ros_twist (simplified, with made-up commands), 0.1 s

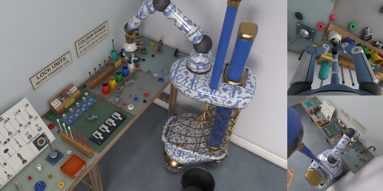R 541 -42 111, 1 0 -100, 31 95 1, 11, tips 0 -15 146, 11 6 145, -11 7 145. Base. Camera -87 1408 1376, 24 -65 -72, -94 -34 0

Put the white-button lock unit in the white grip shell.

twist: {linear: {x: 0.000, y: 0.000, z: -0.037}, angular: {x: 0.00, y: 0.00, z: 0.00}}
gripper: {position: 0.000}
thumb: {thumb_x: 0.000, thumb_y: 0.000, thumb_z: 0.000}
index: {index_x: 0.000, index_y: 0.000, index_z: 0.000}
middle: {middle_x: 0.000, middle_y: 0.000, middle_z: 0.000}
cmd_vel: {linear: {x: 0.000, y: 0.000}, angular: {z: 0.00}}
